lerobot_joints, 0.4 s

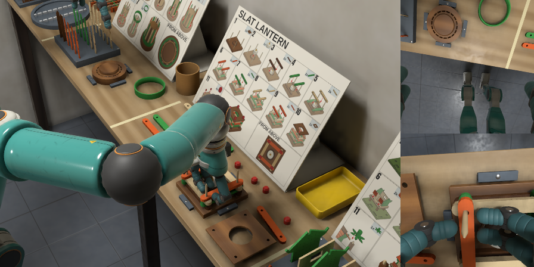R joints 116 101 -97 109 100 -74 -52, 463 -411 43, 0 0 -100, 13 99 0, 18, tips 0 -19 129, 12 17 131, -12 17 131. L joints 136 61 -75 91 -67 104 -27, 509 129 263, 0 0 -100, 0 -100 0, 126, tips 0 75 145, 12 -74 147, -12 -74 147. Torso joints 360. Base. Camera -110 -1078 953, 49 60 -64, 77 -63 0
{"right_j1.pos": 116.1, "right_j2.pos": 101.2, "right_j3.pos": -97.2, "right_j4.pos": 108.6, "right_j5.pos": 100.2, "right_j6.pos": -73.9, "right_j7.pos": -52.1, "right_grip.pos": 15, "right_thumb_x.pos": 0.0, "right_thumb_y.pos": -18.5, "right_thumb_z.pos": 129.3, "right_index_x.pos": 11.5, "right_index_y.pos": 17.1, "right_index_z.pos": 131.1, "right_middle_x.pos": -11.5, "right_middle_y.pos": 17.1, "right_middle_z.pos": 130.8, "left_j1.pos": 135.9, "left_j2.pos": 61.2, "left_j3.pos": -74.6, "left_j4.pos": 90.6, "left_j5.pos": -67.3, "left_j6.pos": 103.9, "left_j7.pos": -27.0, "left_grip.pos": 100, "left_thumb_x.pos": 0.0, "left_thumb_y.pos": 75.1, "left_thumb_z.pos": 145.4, "left_index_x.pos": 11.5, "left_index_y.pos": -74.1, "left_index_z.pos": 146.5, "left_middle_x.pos": -11.5, "left_middle_y.pos": -74.1, "left_middle_z.pos": 146.5, "t1.pos": 359.6, "forward.pos": 0.0, "left.pos": 0.0, "turn_left.pos": 0.0}

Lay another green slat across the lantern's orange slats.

{"right_j1.pos": 118.6, "right_j2.pos": 102.4, "right_j3.pos": -94.3, "right_j4.pos": 108.3, "right_j5.pos": 102.2, "right_j6.pos": -79.2, "right_j7.pos": -52.6, "right_grip.pos": 15, "right_thumb_x.pos": 0.0, "right_thumb_y.pos": -18.7, "right_thumb_z.pos": 129.3, "right_index_x.pos": 11.5, "right_index_y.pos": 17.2, "right_index_z.pos": 131.1, "right_middle_x.pos": -11.5, "right_middle_y.pos": 16.7, "right_middle_z.pos": 130.7, "left_j1.pos": 135.9, "left_j2.pos": 61.2, "left_j3.pos": -74.6, "left_j4.pos": 90.6, "left_j5.pos": -67.3, "left_j6.pos": 103.9, "left_j7.pos": -26.9, "left_grip.pos": 100, "left_thumb_x.pos": 0.0, "left_thumb_y.pos": 75.1, "left_thumb_z.pos": 145.4, "left_index_x.pos": 11.5, "left_index_y.pos": -74.1, "left_index_z.pos": 146.5, "left_middle_x.pos": -11.5, "left_middle_y.pos": -74.1, "left_middle_z.pos": 146.5, "t1.pos": 359.7, "forward.pos": 0.0, "left.pos": 0.0, "turn_left.pos": 0.0}
